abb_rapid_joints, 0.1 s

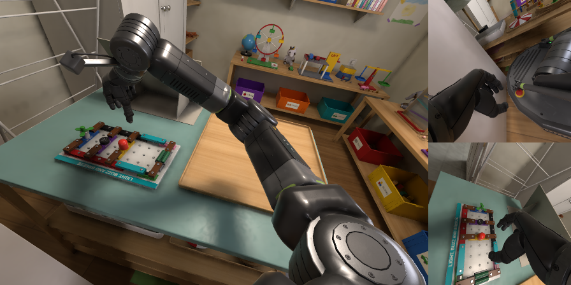R joints 90 40 -53 98 56 -95 43, 601 -204 951, 1 0 -100, 100 2 1, 63, tips 15 8 125, 23 85 126, 6 85 125, -10 40 66, -22 39 59. L joints -55 23 2 96 128 -27 -128, 23 255 440, 5 -17 -99, -84 53 -13, 31, tips 15 -23 124, 21 -70 126, 4 -70 125, -12 -71 122, -28 -73 109. Torso joints 161. Base. Head -45 34. Camera 153 -63 1245, 47 -59 -66, -69 -71 14
T_ROB_R: MoveAbsJ [90.5,39.7,-52.7,97.9,55.9,-95.1,43.2], vmax, fine, tool0;
T_ROB_R: g_MoveTo 62.6;
T_ROB_R: Set_thumb [14.7,7.7,124.6];
T_ROB_R: Set_index [23.4,85.2,125.6];
T_ROB_R: Set_middle [6.5,85.3,125.4];
T_ROB_R: Set_ring [-10.0,40.3,66.0];
T_ROB_R: Set_little [-21.6,38.7,59.2];
T_ROB_L: MoveAbsJ [-54.6,23.1,1.6,95.9,127.8,-26.8,-127.6], vmax, fine, tool0;
T_ROB_L: g_MoveTo 31.2;
T_ROB_L: Set_thumb [15.2,-23.5,124.4];
T_ROB_L: Set_index [20.9,-69.6,125.6];
T_ROB_L: Set_middle [4.1,-69.7,125.4];
T_ROB_L: Set_ring [-12.4,-70.5,121.6];
T_ROB_L: Set_little [-27.8,-72.6,109.2];
Set_torso [160.5];
Set_base [0.0,0.0,0.0];
Set_head [-45.0,34.0];

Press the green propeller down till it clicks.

T_ROB_R: MoveAbsJ [90.9,41.2,-51.6,100.0,57.8,-97.0,43.5], vmax, fine, tool0;
T_ROB_R: Set_thumb [14.8,7.8,124.6];
T_ROB_R: Set_index [23.2,85.3,125.4];
T_ROB_R: Set_middle [6.4,85.3,125.5];
T_ROB_R: Set_ring [-10.1,40.3,66.0];
T_ROB_R: Set_little [-21.0,39.6,59.0];
T_ROB_L: MoveAbsJ [-54.6,23.1,1.5,95.8,127.8,-26.8,-127.6], vmax, fine, tool0;
T_ROB_L: g_MoveTo 31.0;
T_ROB_L: Set_thumb [15.3,-23.2,124.5];
T_ROB_L: Set_index [20.9,-69.8,125.6];
T_ROB_L: Set_middle [4.1,-69.9,125.4];
T_ROB_L: Set_little [-27.6,-73.1,109.1];
Set_base [0.1,0.2,0.0];
